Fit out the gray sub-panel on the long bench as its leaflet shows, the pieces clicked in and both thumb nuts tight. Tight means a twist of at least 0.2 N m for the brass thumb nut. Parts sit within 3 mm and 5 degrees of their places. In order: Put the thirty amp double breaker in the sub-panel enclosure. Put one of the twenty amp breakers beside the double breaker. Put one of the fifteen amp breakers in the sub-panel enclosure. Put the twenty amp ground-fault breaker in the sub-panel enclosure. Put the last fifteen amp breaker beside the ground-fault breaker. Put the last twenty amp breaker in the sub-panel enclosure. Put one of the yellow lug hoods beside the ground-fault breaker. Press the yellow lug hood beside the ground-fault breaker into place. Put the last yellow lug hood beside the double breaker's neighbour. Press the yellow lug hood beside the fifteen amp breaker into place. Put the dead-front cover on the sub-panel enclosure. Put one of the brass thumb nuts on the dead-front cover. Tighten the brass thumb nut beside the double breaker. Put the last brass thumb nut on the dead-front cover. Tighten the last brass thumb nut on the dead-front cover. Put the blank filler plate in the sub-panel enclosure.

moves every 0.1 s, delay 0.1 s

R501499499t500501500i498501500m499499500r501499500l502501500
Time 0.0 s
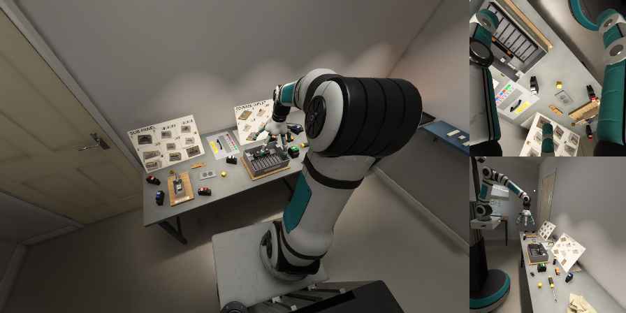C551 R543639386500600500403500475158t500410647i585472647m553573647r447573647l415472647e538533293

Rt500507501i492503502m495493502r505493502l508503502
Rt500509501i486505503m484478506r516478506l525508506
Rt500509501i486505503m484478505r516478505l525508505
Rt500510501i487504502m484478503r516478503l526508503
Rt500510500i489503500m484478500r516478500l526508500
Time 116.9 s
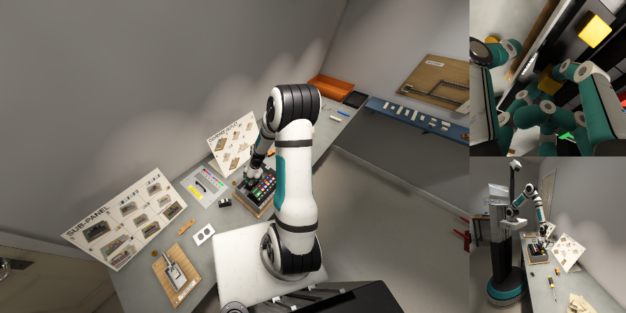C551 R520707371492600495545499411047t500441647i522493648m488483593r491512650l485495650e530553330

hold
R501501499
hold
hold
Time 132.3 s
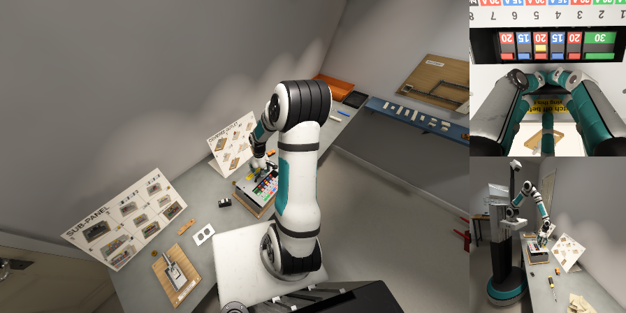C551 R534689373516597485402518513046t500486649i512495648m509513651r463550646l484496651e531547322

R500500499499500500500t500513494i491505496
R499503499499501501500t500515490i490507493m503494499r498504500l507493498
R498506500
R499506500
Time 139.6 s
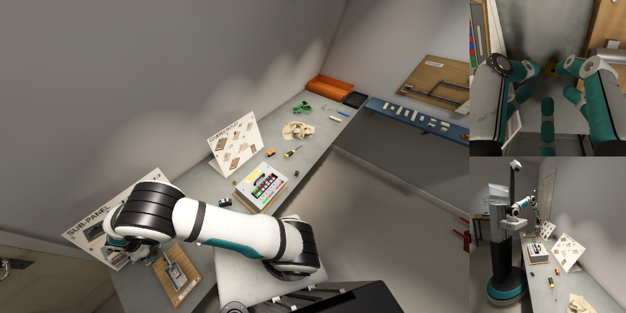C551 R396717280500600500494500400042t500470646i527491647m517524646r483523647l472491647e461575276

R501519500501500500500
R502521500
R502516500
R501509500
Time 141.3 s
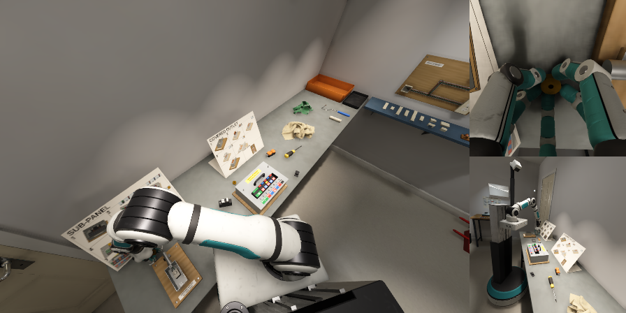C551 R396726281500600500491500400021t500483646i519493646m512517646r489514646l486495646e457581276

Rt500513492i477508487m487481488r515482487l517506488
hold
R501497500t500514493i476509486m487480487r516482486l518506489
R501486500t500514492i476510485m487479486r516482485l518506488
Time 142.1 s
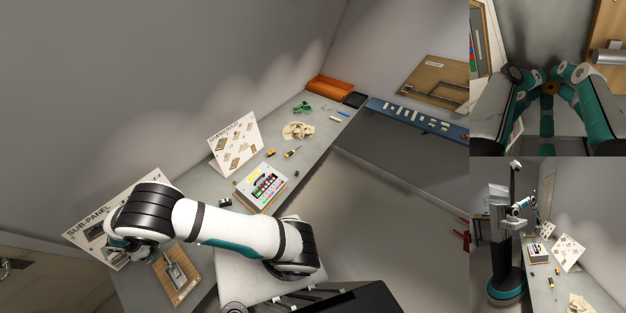C551 R397714281500600500491500400019t500484646i518493647m512517646r489512647l486495645e464570276

R525453515t500519488i470512478m483475480r520478479l523508483
R539465524500499500500
R550478532500499499500m483474479
R555488535500498499500r520478480l523508484
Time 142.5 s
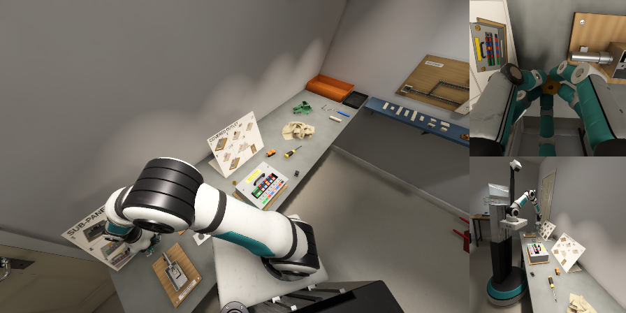C551 R409697289500600500493500400019t500485645i518493647m512517647r489512646l487496645e477555281

R556494535
R556497535500499500500
R557498535500499500500
R557498535500498499500
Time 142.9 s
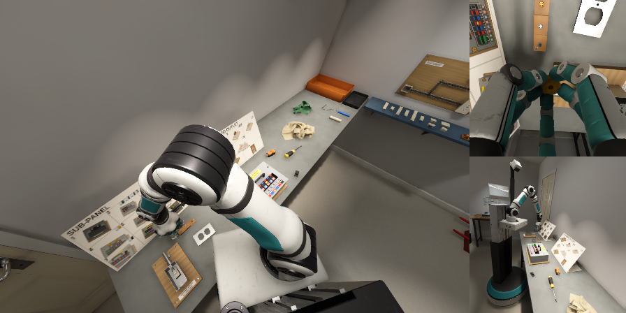C551 R432694304499600500495500400019t500484645i518493647m512517647r489512646l487496645e489546288

R556499534
R556499534501498499500i470513477l522507484
R556498535
R556498535500499500500
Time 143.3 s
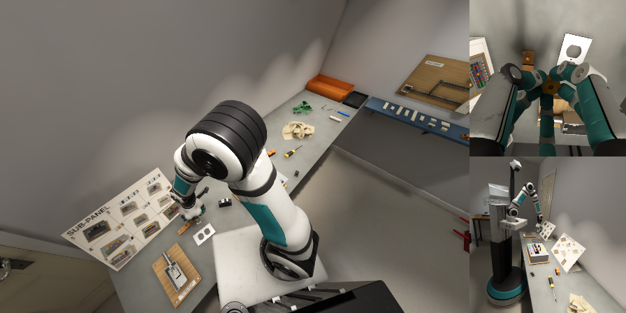C551 R456694319500600500498500400019t500484645i518493647m512517647r489512646l487496645e500542295

R556498535500499500500
R556499535
R554499534501498499500t500518489i470514477m482473479r520479481l522507485
R551499531
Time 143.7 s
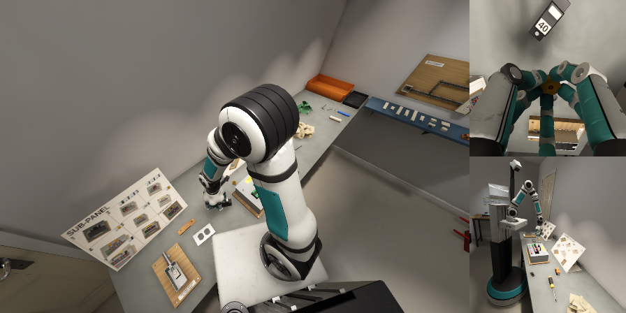C551 R479694334499600499499499400019t500484645i518493647m512517646r489512646l487495645e511540301

R547499529
R541501526
R536502523501499499500
R530504519
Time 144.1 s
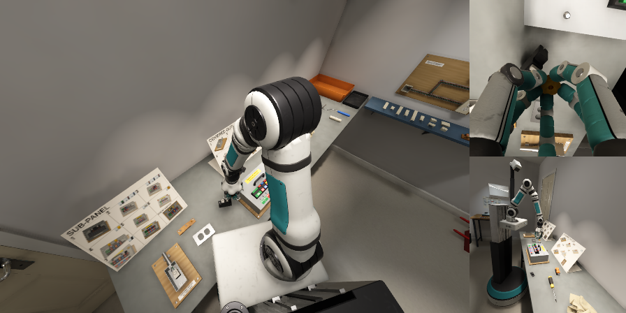C551 R497694346500600499500499400019t500484646i518493647m512517647r489512646l487495645e519540307

R524505515
R514503508500500500500
Rm482473478r521480481l521507486
R501499499
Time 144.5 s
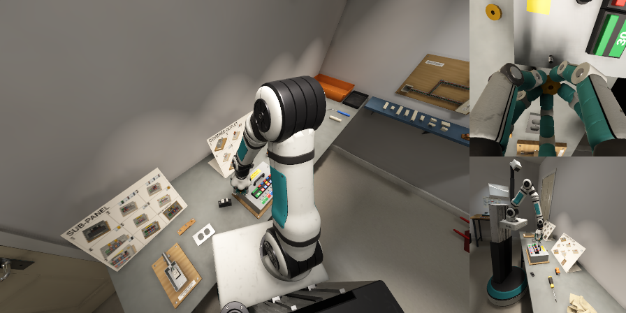C551 R505696352500600499501499400019t500484646i518493647m512517647r489512646l487495645e521541310

hold
R502499500
R505500504501500500500t499518489i469514476
R508501508
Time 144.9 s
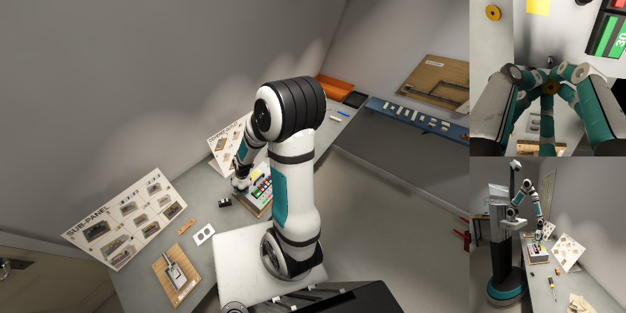C551 R506696352500600500501500400019t500484646i518493647m512517646r489513646l487495645e522541311

R509502509
R508502508
R505503505
R502503501
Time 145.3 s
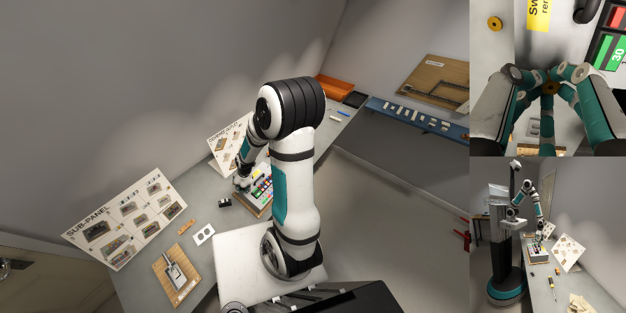C551 R508697356500600500501500400019t500484645i518493647m512517646r489513646l487496645e523543314

R501504499
R501505499t499517489i469515475m482472477
R501507499
R501508499t499517489r521480482l520507487
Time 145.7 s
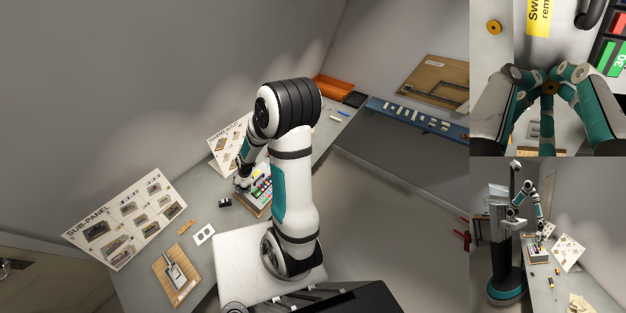C551 R508699356500600500501500400019t500485645i518493647m512517646r489513646l487496645e522544316

hold
hold
hold
R501500499500522500500
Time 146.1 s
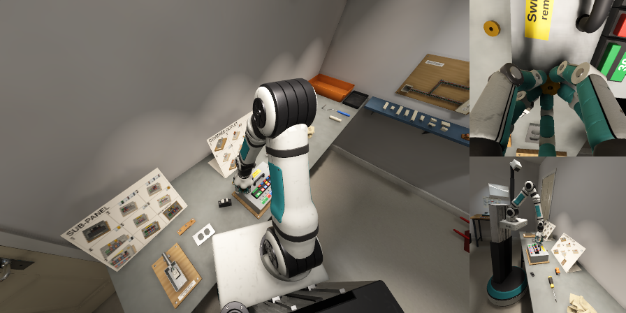C551 R508701356500600500501500400019t500484645i517493646m512516646r489513647l486496646e521545317

R502500500500545500500
R502499500501554500500
R502499500501555500500
R502499499501554501500
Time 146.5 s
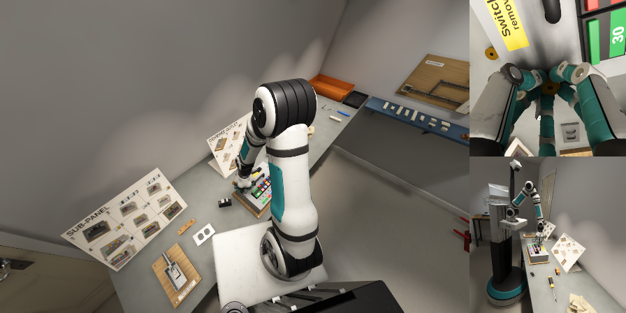C551 R509701356501600500435501424019t500484645i517493646m512516646r489513647l486496646e521545317

R502499499500554501500t499517489i470516475r522480480l521506486
R502499499500555500500t499517489
R502499499500555500500t499517489
R502499498501554500500t499517490r521480481
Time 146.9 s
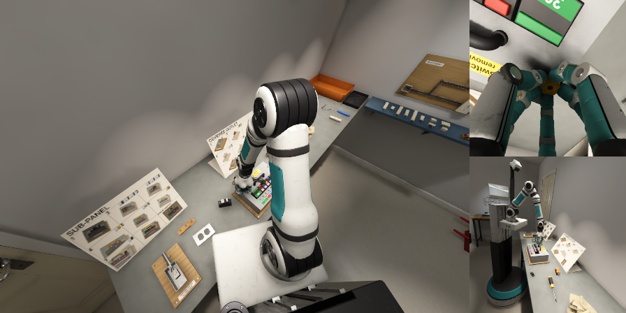C551 R509701356500600500401500485019t500484645i517493646m512516646r489513647l486495646e522545317

R502499498501554500500t499517490
R501499498500554500500t499517490
R501499498500554501500t499517490
R501500498500553501500t499517489
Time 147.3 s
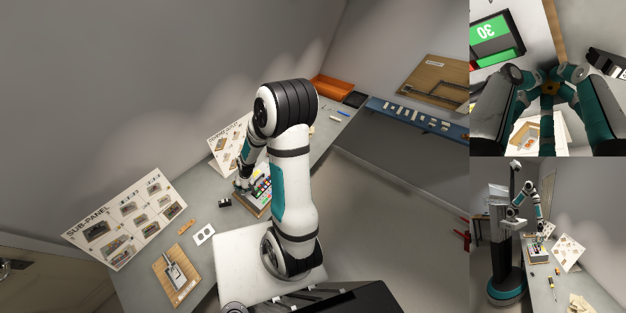C551 R510701356500600500420500560019t500484646i517493646m511516646r489513647l486495646e522545317

R501499498500552500500t498517490
R500499498500552500500t498517490r522480481
R500500498500552500500t498517490
R500499498500552500500t498517489
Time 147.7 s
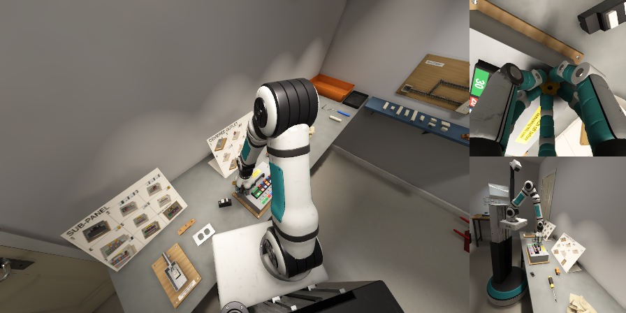C551 R510701355500600500485500599019t500484646i517493646m511516646r489513647l486495646e522545317

R500499498500552500500t498517489
R500500498500553500500t498517489
R499499499500553501500t498517490m483472476
R499499499500552501500t498517490
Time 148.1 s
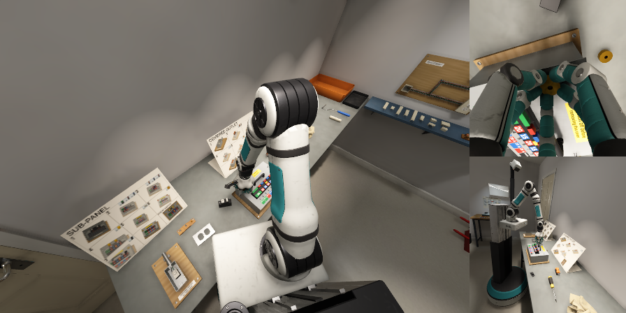C551 R509701355501600500558500581019t500484645i517493646m511516646r489513647l486495646e522545317

R500500499501552500500t498517490
R499499499500552500500t498517490m483472477l521507487
R499499500500552501500t498517490
R500500500500552501500t498516490i470516475r522480481
